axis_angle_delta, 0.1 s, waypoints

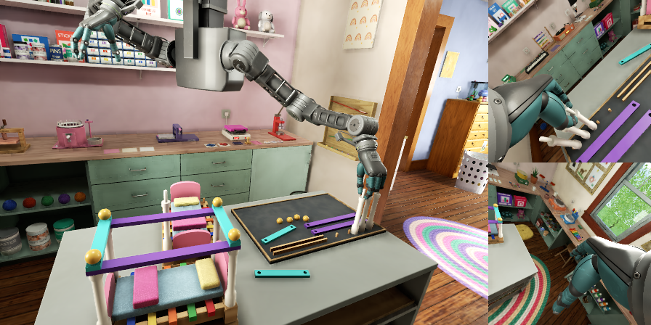R 544 49 517, 0 0 -100, 100 0 0, 96, tips 15 -12 123, 21 106 124, 4 106 125, -13 107 122. L 156 821 159, 0 0 -100, -73 -69 0, 9, tips 15 -30 124, 15 -64 125, 7 -43 74, -10 -40 66. Base. Camera 1006 909 507, -79 -51 -34, -56 82 6

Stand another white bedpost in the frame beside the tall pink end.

right position: 0.0 0.0 -0.1
left position: 0.1 -0.1 0.0; rotation: -0.17 -0.50 0.85 0.8; gripper: 0.4; thumb: 0.1 -0.5 -0.1; index: 0.1 0.3 -0.1; middle: 0.0 0.0 -0.1; ring: 0.0 0.0 0.0
base: 0.0 0.0 0.0
